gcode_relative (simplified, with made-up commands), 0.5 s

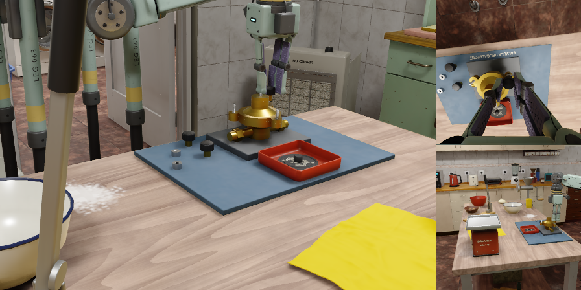R 655 96 112, 0 0 -100, 20 98 0, 21. Camera 1341 -631 371, -70 61 -36, 65 76 2

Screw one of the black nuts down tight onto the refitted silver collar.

G91 G1 X0.5 Y0.1 Z0.0 A0.0 B-0.1 C37.1 S36.2
